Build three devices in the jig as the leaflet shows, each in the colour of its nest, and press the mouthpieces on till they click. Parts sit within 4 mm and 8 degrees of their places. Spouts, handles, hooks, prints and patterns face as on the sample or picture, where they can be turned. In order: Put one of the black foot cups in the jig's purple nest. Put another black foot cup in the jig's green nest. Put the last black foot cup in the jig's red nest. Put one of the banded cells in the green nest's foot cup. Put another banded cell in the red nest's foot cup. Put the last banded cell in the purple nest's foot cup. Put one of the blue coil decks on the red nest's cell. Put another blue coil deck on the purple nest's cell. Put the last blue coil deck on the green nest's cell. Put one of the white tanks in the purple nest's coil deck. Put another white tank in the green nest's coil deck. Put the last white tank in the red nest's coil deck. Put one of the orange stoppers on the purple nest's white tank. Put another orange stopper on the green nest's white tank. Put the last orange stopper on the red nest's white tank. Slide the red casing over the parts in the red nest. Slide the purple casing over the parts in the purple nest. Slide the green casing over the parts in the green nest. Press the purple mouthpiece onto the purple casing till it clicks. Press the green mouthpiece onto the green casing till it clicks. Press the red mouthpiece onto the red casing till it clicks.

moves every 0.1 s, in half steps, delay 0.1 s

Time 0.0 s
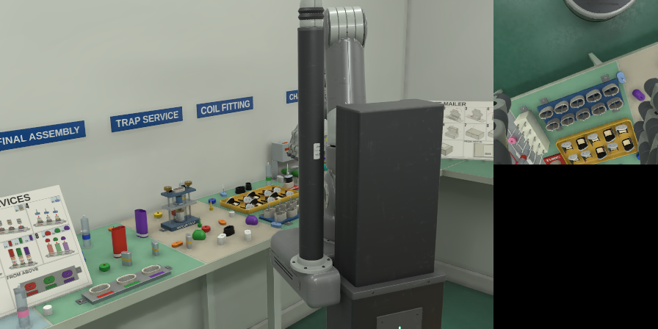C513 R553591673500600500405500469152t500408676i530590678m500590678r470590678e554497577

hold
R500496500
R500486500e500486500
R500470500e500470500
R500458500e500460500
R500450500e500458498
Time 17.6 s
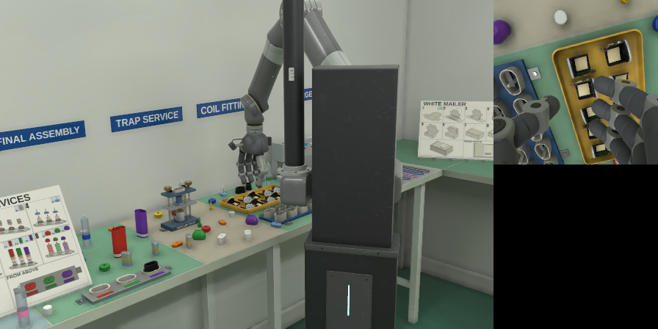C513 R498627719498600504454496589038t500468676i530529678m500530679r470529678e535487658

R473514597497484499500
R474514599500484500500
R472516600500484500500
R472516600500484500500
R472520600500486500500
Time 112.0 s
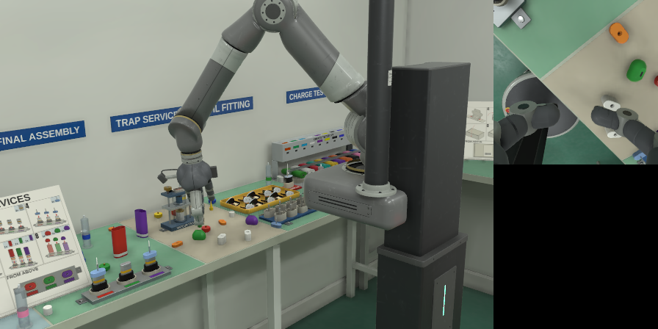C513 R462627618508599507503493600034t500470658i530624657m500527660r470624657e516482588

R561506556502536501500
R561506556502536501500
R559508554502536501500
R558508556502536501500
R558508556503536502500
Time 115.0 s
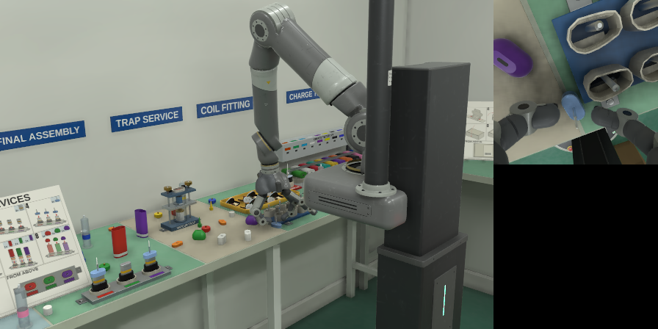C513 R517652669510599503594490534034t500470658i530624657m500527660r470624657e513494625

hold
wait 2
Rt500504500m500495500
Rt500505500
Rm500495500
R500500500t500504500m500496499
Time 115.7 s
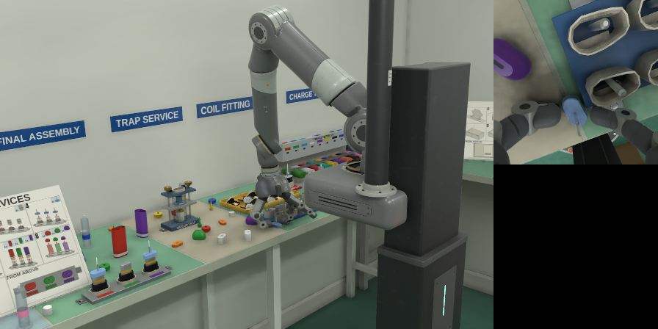C513 R516653669509600504594490534029t500473658i530624657m500525661r470624657e513494626

Rt500499500
Rt500501499i500496503m500494497r500496503
Rt500503498i500493506m500491496r500493506
Ri500492506m500491496r500492506
Ri500492506m500491497r500492506
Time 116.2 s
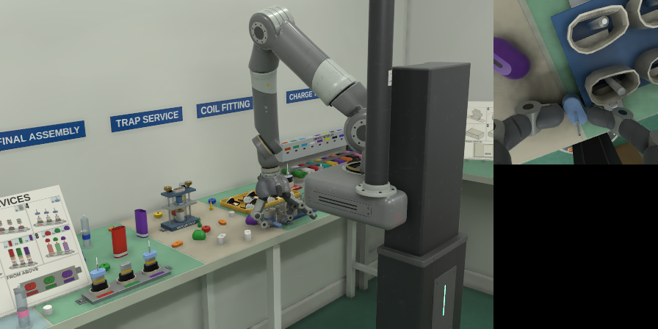C513 R517653669509600503594490533023t500476657i530621659m500522660r470621660e514494626

Rt500503499i500492506r500492506
Ri500492505r500492505
Rt500502500i500492505r500492505
Rt500501500i500492505m500495498r500492505
Rr500494504
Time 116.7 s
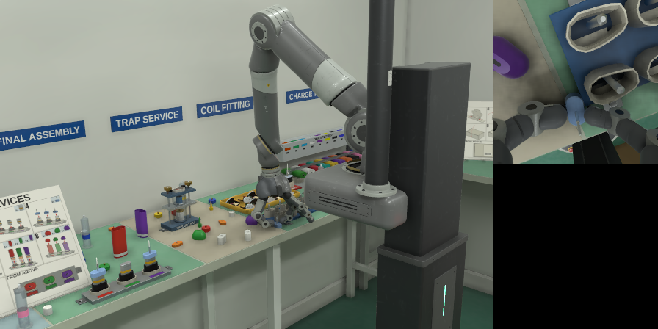C513 R517653668509600503594490533017t500478656i530609668m500519660r470609668e514494626

Rt500502499i500494503m500492497r500494504
R498498503i500493504r500492504
R496482505t500503499i500493504
R492462501500496500500m500492496r500494503
R479450482500486500500i500496502m500494498
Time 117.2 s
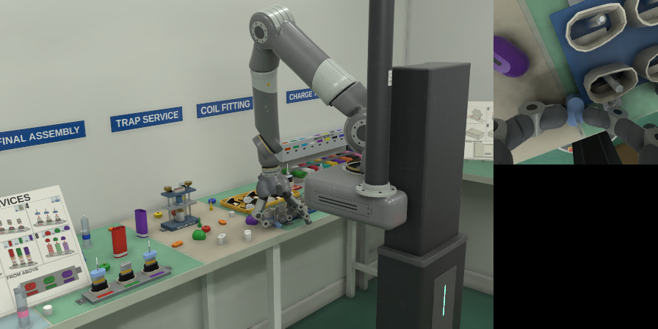C513 R516650669509600504594490534014t500479657i530598674m500516659r470598675e515491623

R463448462500476500500t500503499m500495498
R447454448500468500500t500504499i500498501
R436464439500466500500m500494497r500499500
R432470434498464499500m500495498
R432472434497464500500i500499500m500496498
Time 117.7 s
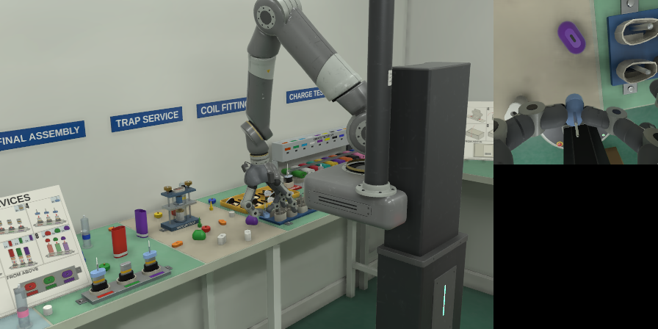C513 R503638657507600506582490557014t500479657i530595676m500516660r470595676e517483605

R432474437499464502500t500502499i500502499m500498499r500503499
R431476436499464502500i500505497m500497499r500506497
R430478433497464500500i500508496r500508496
R429478434497464500500i500508496m500498499r500507496
R431478436499464502500t500503499i500506497m500496499r500506497
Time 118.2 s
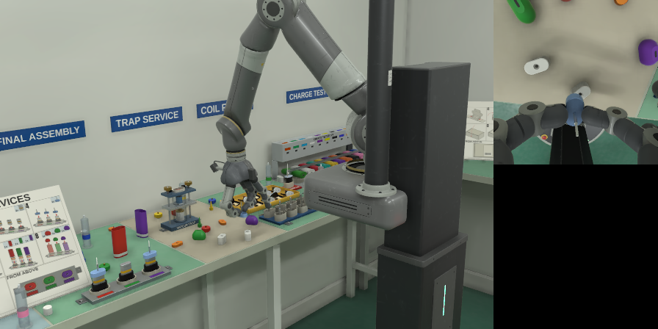C513 R484631638505600507557492581014t500479657i530600673m500516660r470601673e519480593

R431476436499464502500i500504498
R432478434497466500500
R430478433497466500500i500501500m500495498r500499500
R431478436499464502500t500503498i500497502r500496502
R431478436499464502500i500496502
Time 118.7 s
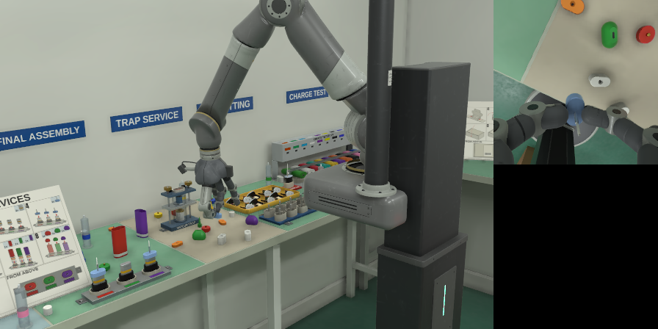C513 R467626622502600507530493595013t500480658i530606671m500516661r470605671e519480586

R431478436497464500500i500496502r500496502
R429478434498464499500t500504498i500495502m500494497r500495503
R429478434500464500500i500495503m500493496r500495503
R430480433499464502500i500495503m500494497r500495503
R432484434497464500500i500496502m500493497
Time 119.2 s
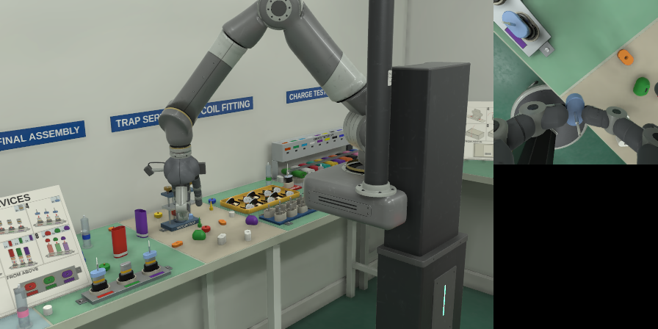C513 R447619604500600507496493600013t500480657i530599674m500517661r470599674e516482581

R431486436497466500500t500505497m500492496
R429492434497464500500
R428500433499464502500i500499500r500499500
R431512436499464502500
R434524438497464500500
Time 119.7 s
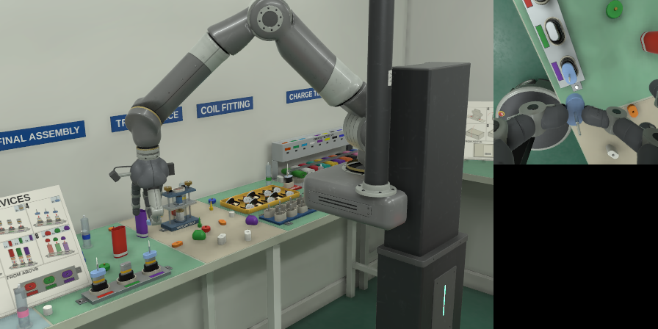C513 R426617584498600505459495591013t500480657i530595676m500517661r470595676e506492576

R442546447497466500500
R454564461499466502500
R472566477499472502500
R488556489499480502500
R498532499499490502500
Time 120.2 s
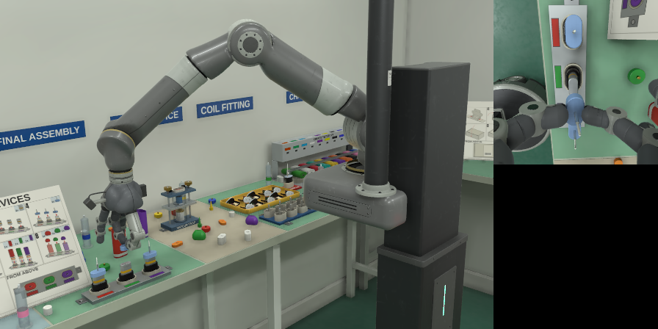C513 R414630573498600503435496576013t500480657i530594676m500517661r470595676e496504575

R502510501
R502500501t500505498m500493497
Rt500503499i500502499m500495498r500502499
Ri500506497m500496498r500506497
Ri500509496r500509496
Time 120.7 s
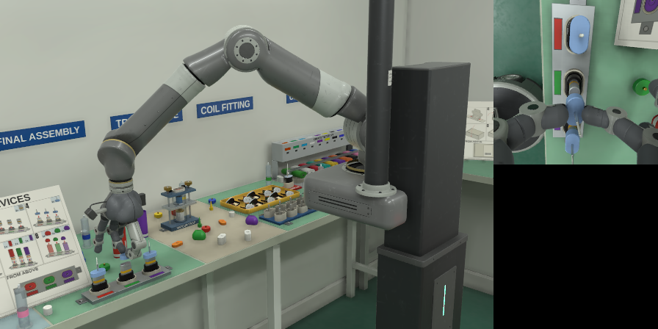C513 R414634572497600503431496573013t500480658i530595676m500517661r470595676e495506575

R500500500503500502500i500510495r500510495
R498502496506500505500i500508496r500508496
R496502492511502506500i500506496r500506496
R496502492511502506500i500504497
R496506495508500506500
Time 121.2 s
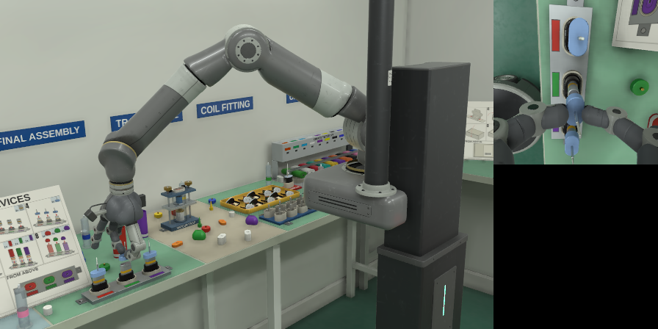C513 R413634572495600507432491573013t500480658i530607670m500517661r470607670e495506572

R498510499
R502512501i500501500r500501499
R502512501i500501500
R500514500i500501500r500501500
R500514500
